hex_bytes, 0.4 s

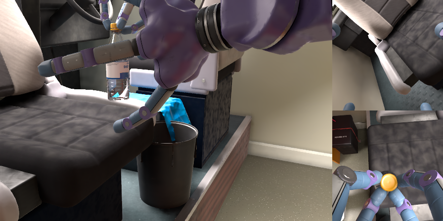R -123 54 909, -30 79 -53, -34 43 84, 21, tips 0 -25 179, 24 8 178, 0 16 175, -15 -1 174. L -96 83 536, -82 29 49, 52 2 86, 195, tips 0 110 179, 110 0 179, 0 -110 179, -110 0 179. Camera 713, 0 30 95, 100 -1 0

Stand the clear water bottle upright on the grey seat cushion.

95F673A4C8DE73D6A5F73800800800800800800800800800800800800800800800800800800000800800800800800800800800800800800800
